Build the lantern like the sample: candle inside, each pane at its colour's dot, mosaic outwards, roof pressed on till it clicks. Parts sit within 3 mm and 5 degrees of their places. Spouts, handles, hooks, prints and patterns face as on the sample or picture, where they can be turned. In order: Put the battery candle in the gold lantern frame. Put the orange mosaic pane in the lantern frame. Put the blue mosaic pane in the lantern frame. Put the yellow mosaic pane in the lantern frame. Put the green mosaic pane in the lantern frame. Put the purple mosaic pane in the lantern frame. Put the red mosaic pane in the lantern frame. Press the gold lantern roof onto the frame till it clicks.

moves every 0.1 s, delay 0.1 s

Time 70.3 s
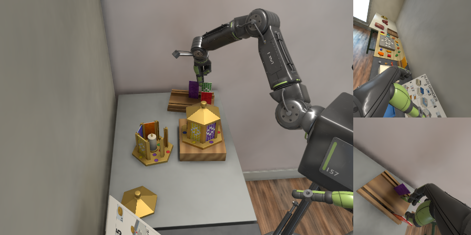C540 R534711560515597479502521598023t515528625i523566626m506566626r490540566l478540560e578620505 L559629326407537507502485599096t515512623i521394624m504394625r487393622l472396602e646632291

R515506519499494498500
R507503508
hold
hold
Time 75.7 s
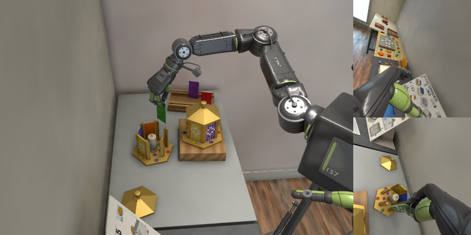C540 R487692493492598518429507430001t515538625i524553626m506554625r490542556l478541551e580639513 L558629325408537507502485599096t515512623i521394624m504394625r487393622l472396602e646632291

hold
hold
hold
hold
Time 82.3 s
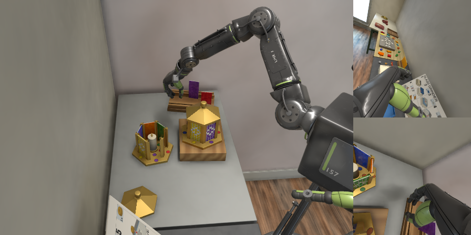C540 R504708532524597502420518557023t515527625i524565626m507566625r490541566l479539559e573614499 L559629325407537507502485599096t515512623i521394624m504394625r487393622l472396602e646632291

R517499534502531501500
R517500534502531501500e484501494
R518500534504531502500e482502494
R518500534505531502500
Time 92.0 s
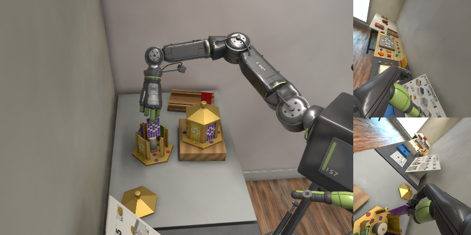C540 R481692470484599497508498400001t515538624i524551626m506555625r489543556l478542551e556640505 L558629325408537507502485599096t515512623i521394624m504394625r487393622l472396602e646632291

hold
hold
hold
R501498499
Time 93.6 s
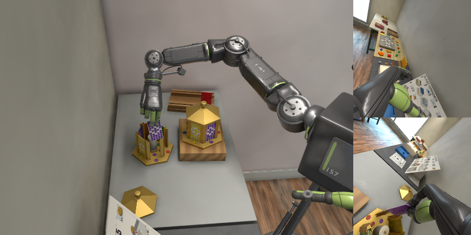C540 R482696471486599492508493401000t515538624i524551626m506555625r489543556l478542551e556643506 L559629325407537507502485599096t515512623i521394624m504394625r487393622l472396602e646632291

hold
R501497500
R501492500
R501490499
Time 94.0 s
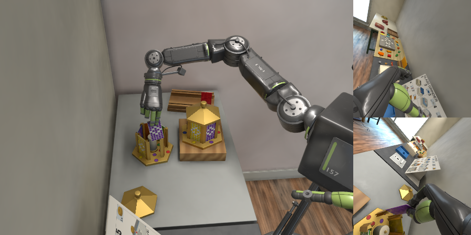C540 R482695471486599493508494401001t515537624i524551626m506555625r489543556l478542551e556643506 L558629325408537507502485599096t515512623i521394624m504394625r487393622l472396602e646632291

R502490499
R502493499
hold
R501498500
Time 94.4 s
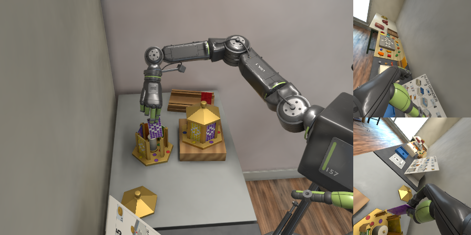C540 R482692471486599492508494401001t515537624i524551626m506555625r489543556l478542551e556643506 L558629325408537507502485599096t515512623i521394624m504394625r487393622l472396602e646632291

hold
R501498500500500501500
R501499500499499503500
R501500500498499504500
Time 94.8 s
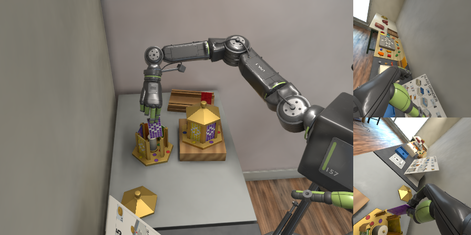C540 R481692471485599492508493401001t515537624i524551626m506555625r489543556l478542551e557643506 L558629325408537507502485599096t515512623i521394624m504394625r487393622l472396602e646632291

R500500500498499504500
R500501500498499503500
hold
R501499500500500501500
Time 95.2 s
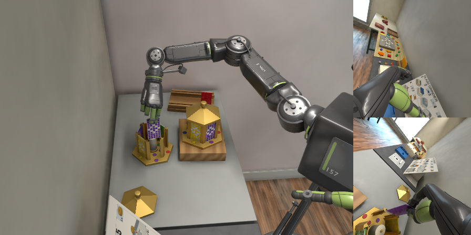C540 R481693471480597489510491401001t515537624i524551626m506555625r489543556l478542551e558644507 L558629325408537507502485599096t515512623i521394624m504394625r487393622l472396602e646632291

Rt502510497i499497498m500497499
hold
hold
R502499499
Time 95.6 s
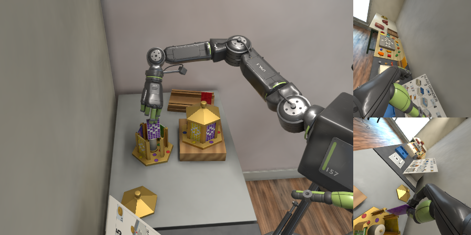C540 R481693471480597489510491401001t515537624i524551626m506555625r489543556l478542551e558644507 L558629325408537507502485599096t515512623i521394624m504394625r487393622l472396602e646632291

R502502499
R502505499500499500500
R501507499
R501505499
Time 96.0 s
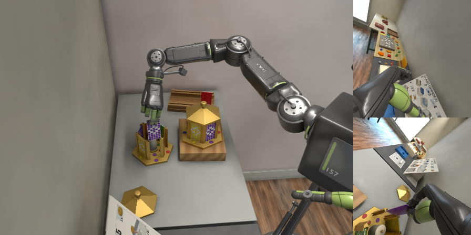C540 R481695471480597489511491401001t515537624i523551626m506555626r489543556l478542551e558644507 L558629325408537507502485599096t515512623i521394624m504394625r487393622l472396602e646632291

hold
hold
hold
R501505500
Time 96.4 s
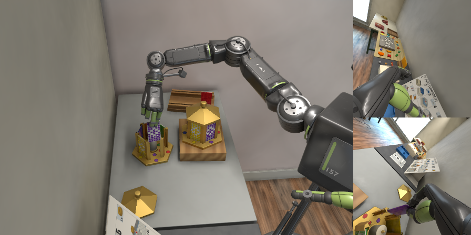C540 R481697471480597489511491401001t515537624i523551626m506555625r489543556l478542551e558645507 L558629325408537507502485599096t515512623i521394624m504394625r487393622l472396602e646632291

R501515501499501501500e499510502
R501527500e498513502
R501534499e496511500
R501536499
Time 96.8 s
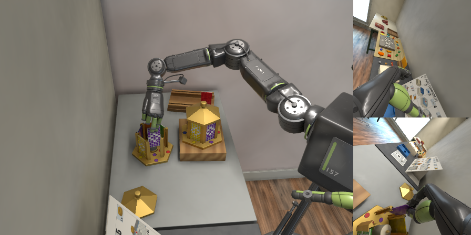C540 R481708471479597488510490401001t515537624i523551626m506555625r489543556l478542551e557649508 L558629325408537507502485599096t515512623i521394624m504394625r487393622l472396602e646632291

R501533499
R501524500
R501513500
R502506500
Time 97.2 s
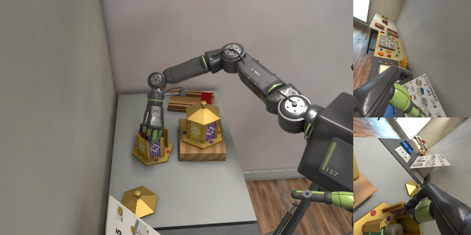C540 R481720471479597488510490401001t515537624i523551626m506555625r489543556l478542551e555651507 L558629325408537507502485599096t515512623i521394624m504394625r487393622l472396602e646632291

R502502499
hold
R501499500
hold
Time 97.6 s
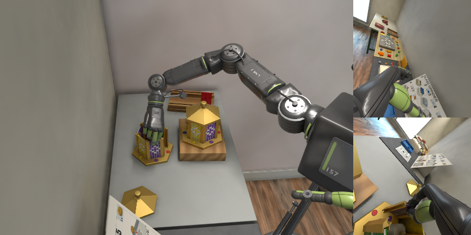C540 R481721471479597488510490401001t515537624i523551626m506555625r489543556l478542551e555652507 L558629325408537507502485599096t515512623i521394624m504394625r487393622l472396602e646632291

hold
R501498499t502507498i500501500m500498499
R501497499t501502499i500499500m500499500
Rt500499500i500501500m500501500
R501495500t500497500i500504501m500503500
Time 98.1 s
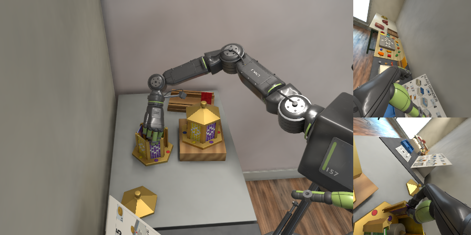C540 R481721471479597488510490401001t515537624i523551626m506555626r489543556l478542551e554652507 L558629325408537507502485599096t515512623i521394624m504394625r487393622l472396602e646632291

R501488500t500495500i500507502m500506500
R501481502501500500500t500489500i500517501m500510500r500498504l501498503
R502480511502500498500t500491500i500516499r500499504l500499503
R503482522504500496500t500496500i500511499r500498507l500499504
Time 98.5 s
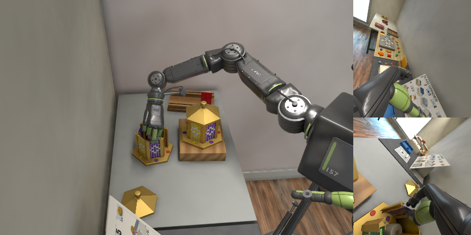C540 R481715472480597489510491401018t515529624i523560628m506563626r490542557l478541552e556650507 L558629325408537507502485599096t515512623i521394624m504394625r487393622l472396602e646632291

R505484538506501494500i500503499l500499502
R507486552508502492500t500502500r500500504l501498504
R510488558509502492500r500500502l501499504
R514491558508502493500r500500502
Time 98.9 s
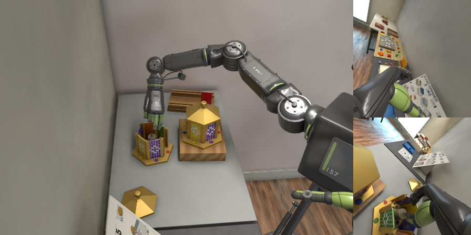C540 R484709491490599499508500400024t515527624i523567626m506566626r490541563l478539557e555648507 L558629325408537507502485599096t515512623i521394624m504394625r487393622l472396602e646632291

R519492558507503493500r500500502
R523493557506504494500
R529495555505504496500i501499499r500500501
R534497552504504498500
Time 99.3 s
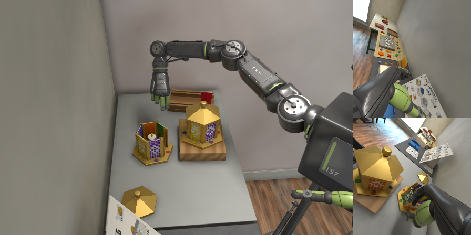C540 R493706517499600508503508400023t515528624i523566626m506566626r490541565l478539559e556648507 L558629325408537507502485599096t515512623i521394624m504394625r487393622l472396602e646632291

R540498548502505500500
R545500543500505503500
R551502538498505505500e539500515
R554504532497505507500e546500514
